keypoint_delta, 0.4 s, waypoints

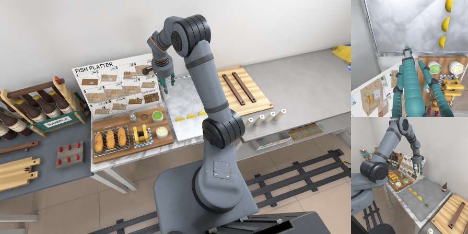R -49 655 638, 6 98 17, 84 4 -54, 58. Base. Camera 802, 0 84 55, 100 0 0

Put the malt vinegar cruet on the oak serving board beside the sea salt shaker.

R592487562496494513496501514 B500500500
